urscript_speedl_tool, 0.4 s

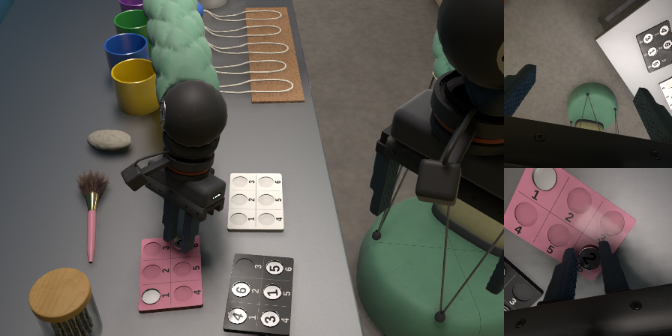R -110 635 540, -16 97 -20, -79 0 61, 25. L 163 371 318, 0 100 0, -68 0 73, 110. Camera 1516, 0 67 74, 100 0 0

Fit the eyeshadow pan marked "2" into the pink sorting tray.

speedl(in_tool([-0.001, 0.001, 0.007, 0.00, 0.00, 0.00]), a=5) # right
rq_move(209) # right
speedl(in_tool([-0.001, -0.002, 0.000, 0.00, 0.00, 0.00]), a=5) # left
rq_move(0) # left
